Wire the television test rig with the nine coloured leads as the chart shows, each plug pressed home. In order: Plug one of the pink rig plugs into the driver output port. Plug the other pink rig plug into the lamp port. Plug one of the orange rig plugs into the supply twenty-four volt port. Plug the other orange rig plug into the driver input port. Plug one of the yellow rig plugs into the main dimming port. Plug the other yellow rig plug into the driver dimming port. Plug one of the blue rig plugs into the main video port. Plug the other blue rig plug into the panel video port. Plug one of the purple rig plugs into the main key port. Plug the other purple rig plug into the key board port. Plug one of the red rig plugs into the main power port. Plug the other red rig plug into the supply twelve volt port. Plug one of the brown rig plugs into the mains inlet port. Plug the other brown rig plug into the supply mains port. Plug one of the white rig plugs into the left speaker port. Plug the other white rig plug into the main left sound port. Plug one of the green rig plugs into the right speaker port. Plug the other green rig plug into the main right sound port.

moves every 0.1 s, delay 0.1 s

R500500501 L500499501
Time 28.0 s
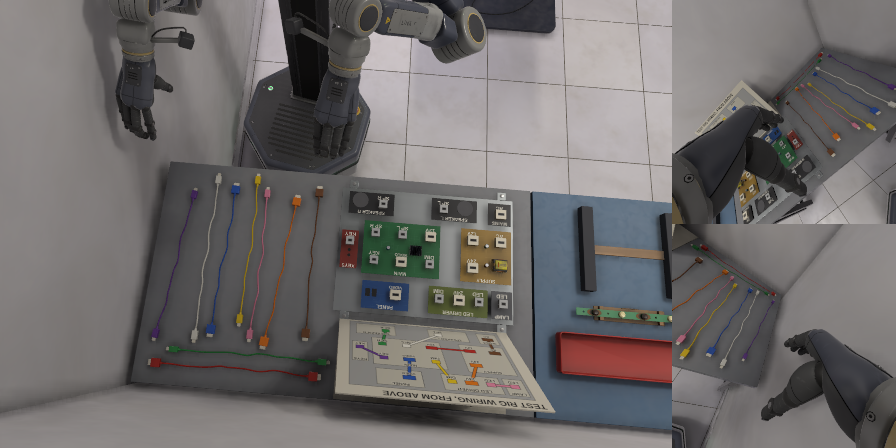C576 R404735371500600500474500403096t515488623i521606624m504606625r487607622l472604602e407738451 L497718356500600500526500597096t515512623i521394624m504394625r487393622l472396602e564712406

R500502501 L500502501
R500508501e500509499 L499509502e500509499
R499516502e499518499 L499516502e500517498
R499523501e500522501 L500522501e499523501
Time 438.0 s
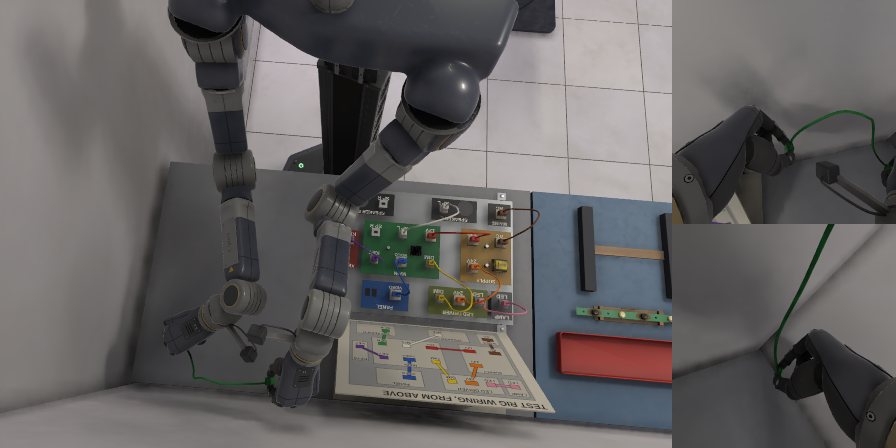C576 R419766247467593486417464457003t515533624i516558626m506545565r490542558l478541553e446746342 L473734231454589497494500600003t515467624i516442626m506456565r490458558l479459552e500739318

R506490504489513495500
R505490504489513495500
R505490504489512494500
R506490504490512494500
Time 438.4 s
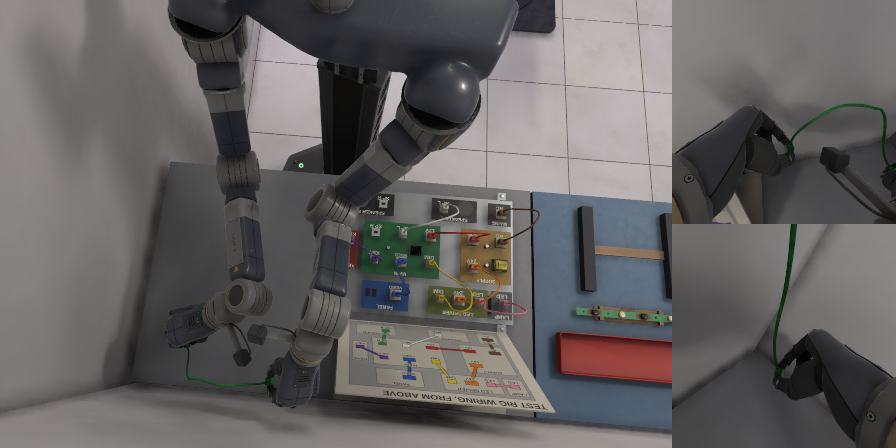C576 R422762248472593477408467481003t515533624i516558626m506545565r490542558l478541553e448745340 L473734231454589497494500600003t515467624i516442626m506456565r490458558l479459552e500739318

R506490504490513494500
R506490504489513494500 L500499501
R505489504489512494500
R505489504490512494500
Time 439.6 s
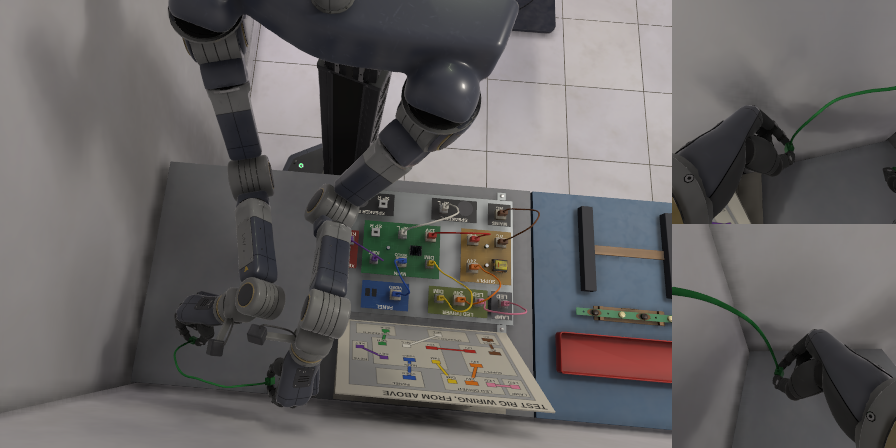C576 R429749251475583449409498542003t516533624i516558626m506545565r490542558l478541553e456741336 L473734231454589497494500600003t515467624i516442626m506456565r490458558l479459552e500739318

R500499502
R500499502500500500500
hold
B498501501
B492502505
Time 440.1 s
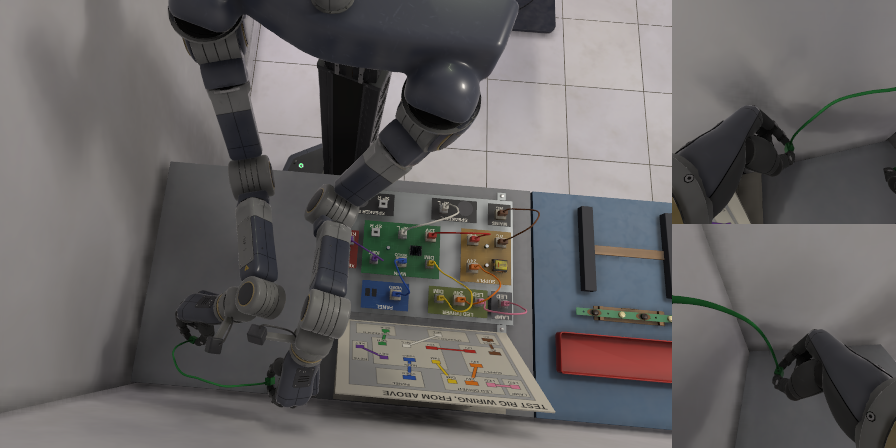C576 R429749251475582449410499543003t516533624i516558626m506545565r490542558l478541553e456741336 L473734231454589497494500600003t515467624i516442626m506456565r490458558l479459552e500739318

B483505510
B473508516
B464510521
R503497503t499506499 B456512525
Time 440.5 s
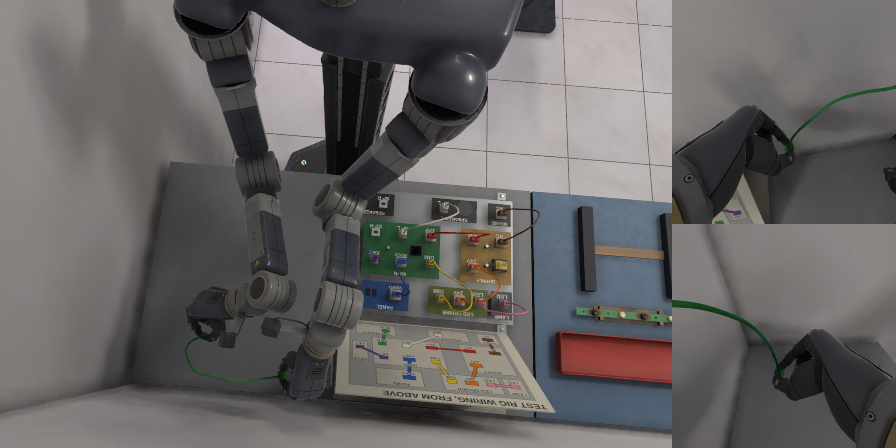C576 R437750254476582448409499541003t516533624i516558626m506545565r490542558l478541553e462741340 L481734235455589496491500600003t515467624i516442626m506456565r490458558l479459552e506739324

B449514529
B444515532
B440516535
B437516537
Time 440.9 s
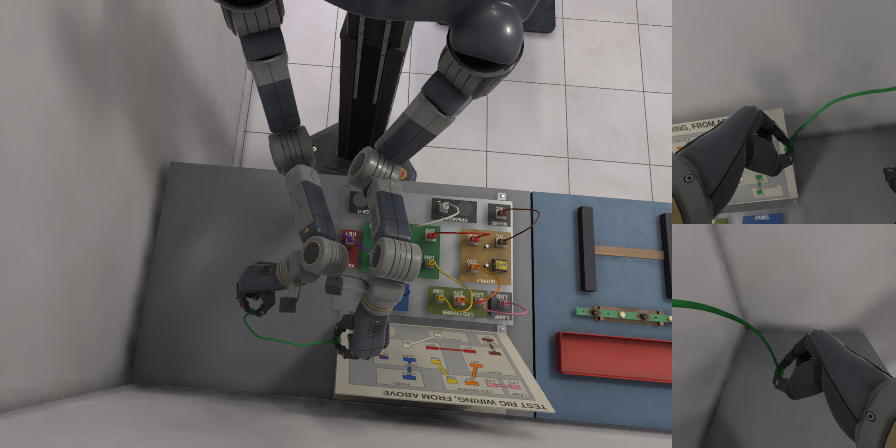C576 R463749268481582446405499532003t515533624i516558626m506545565r490542558l478541553e480741356 L508734253455589492483500598003t515467624i516442626m506456565r490458558l479459552e525739343

B436517538
B436517537
B438516536
B441515534
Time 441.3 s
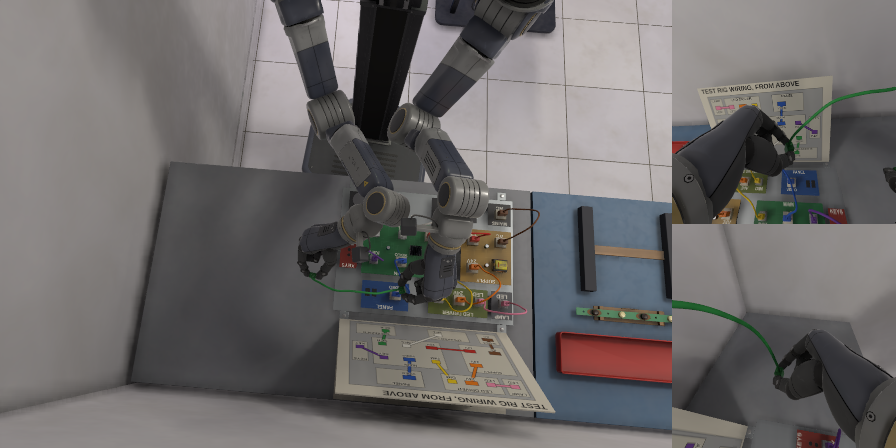C576 R494749288487582444402499521003t515533624i516558626m506545565r490542558l478541553e500741377 L541734279456589487471500596003t515467624i516442626m506456565r490458558l479459552e547739370

B446515531
B452513528
Li501507498 B459511524
B467509519
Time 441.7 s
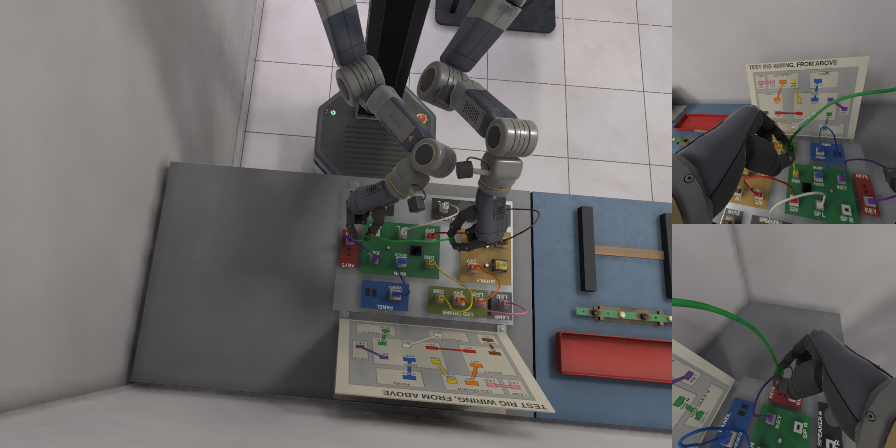C576 R518749309493582443401499512003t515533624i516558626m506545565r490542558l478541553e516740397 L566734304457589483462500593003t515467624i516442626m506456565r490458558l479459552e563739394

B476507514
B486504509
hold
hold
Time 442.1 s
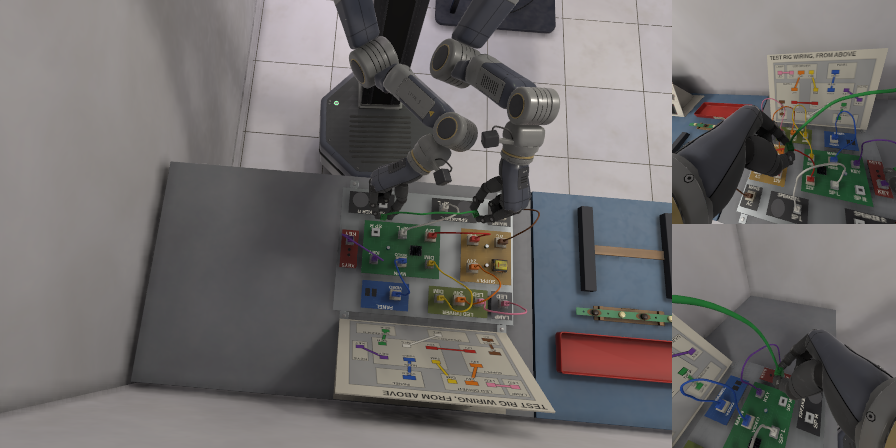C576 R528749319495582443400499507003t515533624i516558626m506545565r490542558l478541553e522740407 L577733317458589481458500591002t515467624i516442626m506456565r490458558l479459552e569739406

hold
hold
hold
hold
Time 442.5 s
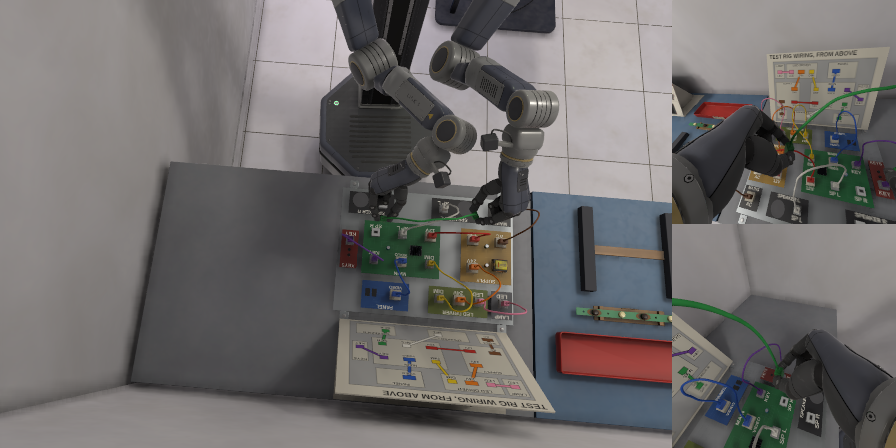C576 R528750318495582443400499507003t515533624i516558626m506545565r490542558l478541553e522740407 L576734315459589481458500591002t515467624i516442626m506456565r490458558l479459552e569739406

hold
hold
hold
hold
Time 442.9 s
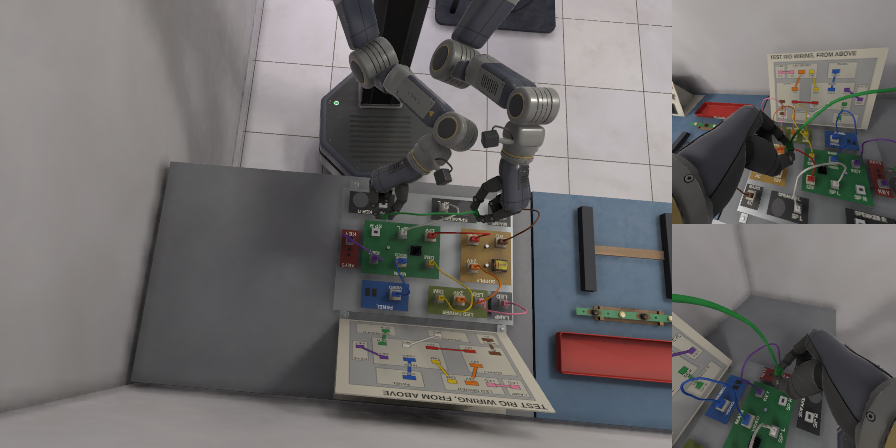C576 R528749318495582443400499507003t515533624i516558626m506545565r490542558l478541553e522740407 L576734316459589481458500591002t515467624i516442626m506456565r490458558l479459552e569739407

hold
hold
R500509503499500501500 L498505499
R500520503498501501500t501509497i501492497m500500499l500500499 L496513495t501492498i501509497m500499499
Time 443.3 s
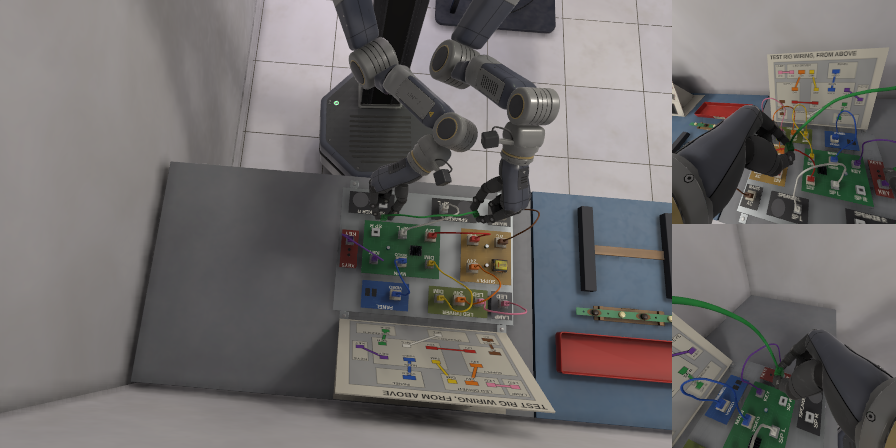C576 R528749318495582443400499507003t515533624i516558626m506545565r490542558l478541553e522740407 L576734316458589481458500591002t515467624i516442626m506456565r490458558l479459552e569739407

R501534504496501502500m500500498r499501499 L493523492m500499498r500499499l500499499
R501545505495501503500t501510497i502490497l500501498 L491529490t501491498i501510497
R501549506495501503500r500501498 L492524491r500499498
R501546505496501503500t501510497i502489496m500500499 L495516494t501489497i502511496m500500499
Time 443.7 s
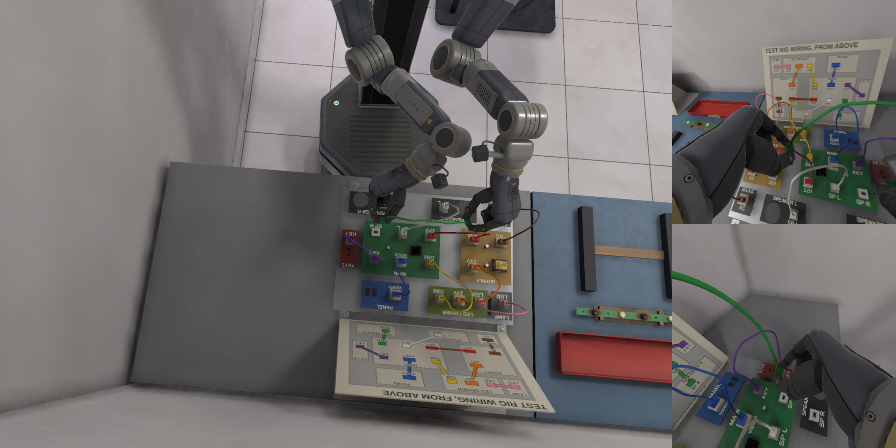C576 R528764319492579439400496508002t515534624i516558626m507545564r490542557l478541552e520745412 L574743312459589481458500591003t515467624i516442626m506455564r490457557l478458552e570742409

R500540504497501502500i501490497 L498507498t501491497i501509497l500500499
R499534502t501511497i502488496
R500524501t501513496i502486495
R500515501t501511497i502488496
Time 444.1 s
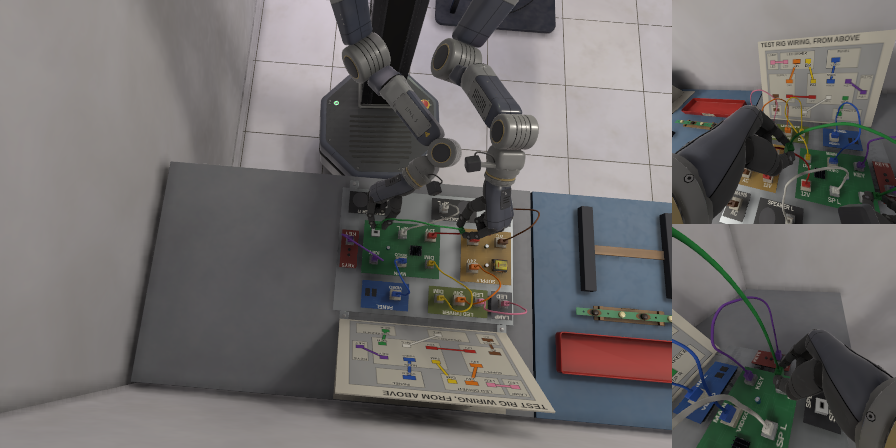C576 R528782320489575435401494510002t515534624i516558626m507545563r490543556l478542551e518748415 L572748310458589481458500591003t515467624i516442626m506455563r490457556l478458551e571743410

R500506501t501509498i501490497
hold
R499499501
hold
